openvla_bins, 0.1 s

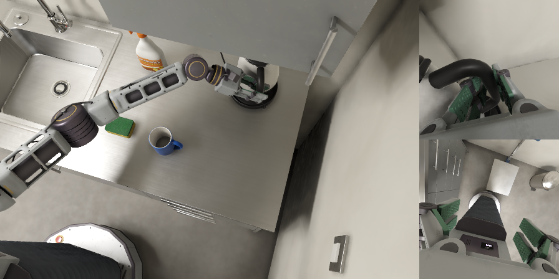R -390 465 618, 5 32 95, -29 91 -29, 112. L 166 -154 1066, 91 30 29, -22 94 -27, 24. Camera 2035, -5 -32 -95

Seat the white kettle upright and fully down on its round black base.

128 128 128 128 128 128 255 129 128 128 128 128 128 0
